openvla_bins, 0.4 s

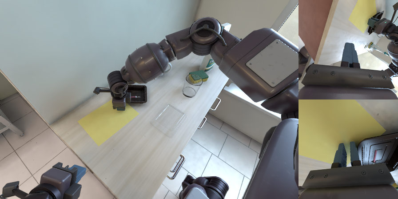R -136 34 698, -8 58 81, -3 -81 58, 13. L -202 202 406, 12 -7 99, 23 -97 -9, 0. Camera 1441, 8 -64 -76

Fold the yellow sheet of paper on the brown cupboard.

128 129 129 128 128 128 35 128 128 128 128 128 128 0
